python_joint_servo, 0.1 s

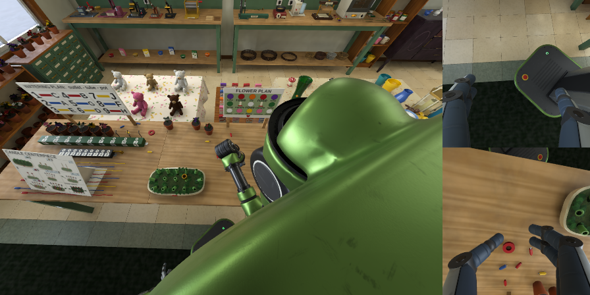R joints 17 -17 122 -37 -110 -87, 320 -353 1011, 5 7 -100, 51 85 8, 41, tips 0 -30 145, 12 29 146, -12 29 146. L joints 67 -12 53 1 -87 -40, 160 234 704, 30 -34 -89, -78 -62 -3, 126, tips 0 75 145, 12 -74 147, -12 -74 147. Torso joints 816. Base. Head -42 57. Camera 98 -62 1811, 40 -35 -85, -67 -75 0
right.servo_j([0.291, -0.300, 2.134, -0.645, -1.912, -1.512])
right.gripper.move(0.041)
right.move_thumb(0.000, -0.030, 0.145)
right.move_index(0.012, 0.029, 0.146)
right.move_middle(-0.012, 0.029, 0.146)
left.servo_j([1.168, -0.209, 0.919, 0.017, -1.511, -0.694])
left.gripper.move(0.126)
left.move_thumb(0.000, 0.075, 0.145)
left.move_index(0.012, -0.074, 0.147)
left.move_middle(-0.012, -0.074, 0.147)
torso.move(0.816)
base.move(0.000, 0.000, 0.000)
head.move(-0.729, 1.000)

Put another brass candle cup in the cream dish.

right.servo_j([0.532, -0.309, 2.131, -0.674, -1.891, -1.599])
